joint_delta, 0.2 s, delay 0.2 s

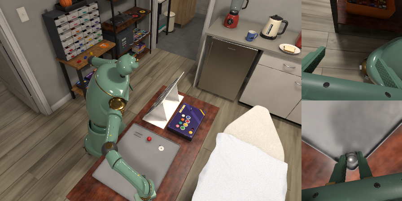R joints 107 99 -85 57 -123 108 -5, 336 -770 746, -1 0 -100, 95 31 -1, 24. L joints -63 28 31 129 109 -39 -79, 209 352 558, 49 -42 -77, -65 -76 0, 110. Torso joints 81. Base. Camera 315 -1135 1930, 6 70 -71, 100 -6 3

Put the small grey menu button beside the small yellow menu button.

R483501571500438567465476 B500500500
